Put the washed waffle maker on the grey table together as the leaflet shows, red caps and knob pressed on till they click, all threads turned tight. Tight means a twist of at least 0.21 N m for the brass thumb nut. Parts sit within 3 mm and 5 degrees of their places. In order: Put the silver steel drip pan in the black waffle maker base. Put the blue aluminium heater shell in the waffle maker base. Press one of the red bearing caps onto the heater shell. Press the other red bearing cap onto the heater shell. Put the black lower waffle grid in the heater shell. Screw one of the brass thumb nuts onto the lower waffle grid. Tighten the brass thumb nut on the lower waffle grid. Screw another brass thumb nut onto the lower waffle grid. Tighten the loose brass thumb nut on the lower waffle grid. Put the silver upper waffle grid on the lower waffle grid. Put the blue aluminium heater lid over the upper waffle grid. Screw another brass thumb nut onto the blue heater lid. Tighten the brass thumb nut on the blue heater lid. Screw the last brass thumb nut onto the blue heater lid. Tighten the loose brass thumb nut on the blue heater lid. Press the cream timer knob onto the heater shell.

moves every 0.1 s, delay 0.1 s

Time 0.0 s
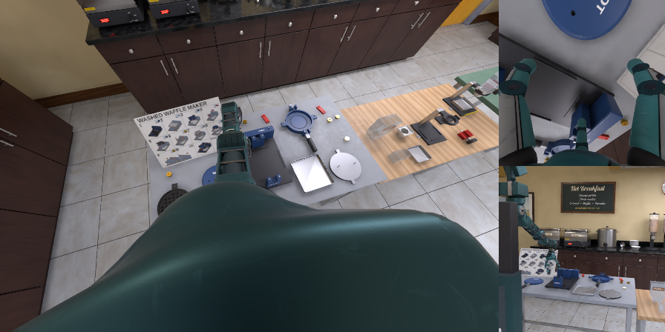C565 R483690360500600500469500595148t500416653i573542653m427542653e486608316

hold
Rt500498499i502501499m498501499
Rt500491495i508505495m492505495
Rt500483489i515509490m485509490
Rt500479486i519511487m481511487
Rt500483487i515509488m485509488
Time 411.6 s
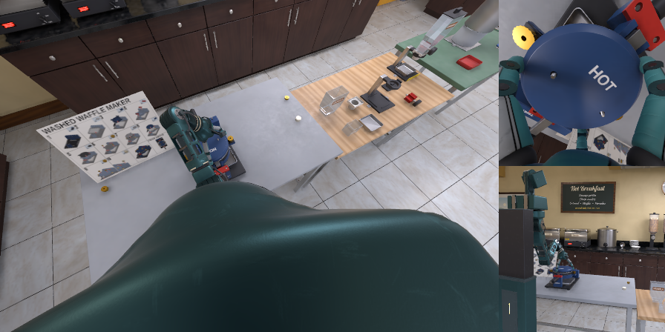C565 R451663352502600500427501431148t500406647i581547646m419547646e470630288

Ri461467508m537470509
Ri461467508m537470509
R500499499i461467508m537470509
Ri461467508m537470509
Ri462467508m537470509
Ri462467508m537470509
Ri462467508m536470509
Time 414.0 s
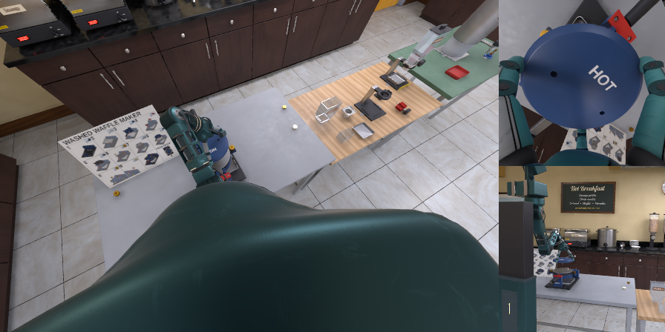C565 R451662352502600500427501431148t500406647i581547646m419547646e470630288

R500490500i463467508m535470509e502487498
Ri462467508m535469509
Ri462467508m536469509
Ri462467508m536469509
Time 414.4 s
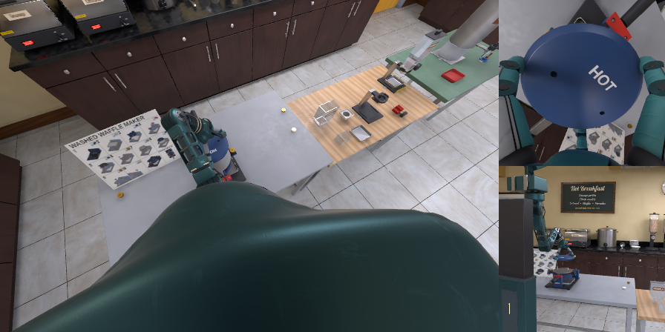C565 R451664352502600500427501431148t500406647i581547646m419547646e470630287

Ri462466508m535469509
Ri462466508m535469509
R500497501501504500500i463466508m535469509
R499498504501509500500i463466508m535469509
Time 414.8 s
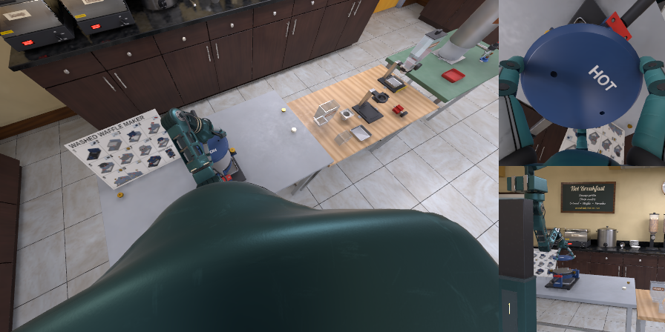C565 R451664352502600500427501432148t500406647i581547646m419547646e470630287

R496498511501516501500i463466508m535469509
R494498517503522502500i463466508m535469509
R492499523504525502500i463466508m535469509
R491500525505526503500i463466508m535469509
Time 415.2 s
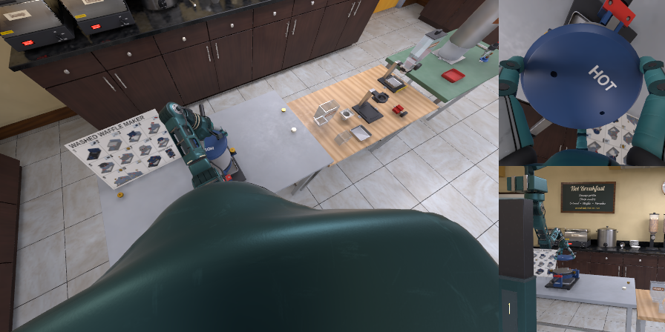C565 R449665358501600503412502453148t500406647i581547646m419547646e467626293

R492499523505526504500i463466508m535469509
R493500519504526505500i463466508m535469509
R493501516503526505500i463466508m535469509
R493502515503527506500i463466508m535469509
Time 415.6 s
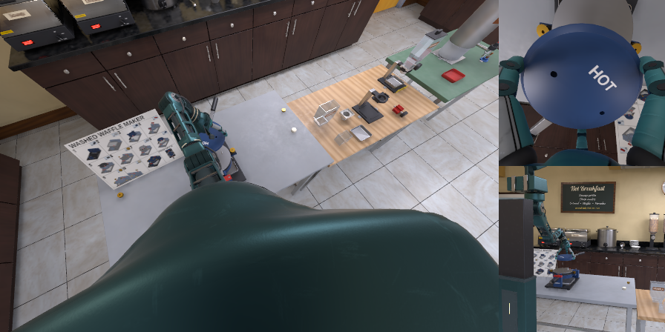C565 R445666367497600508400498490148t500406647i581547646m419547646e463615302

R493502514503526507500i463466508m535469509
R493502513503526507500i463466508m535469509
R495501509503526507500i463466508m535469509
R498500505503526507500i463466508m535469509
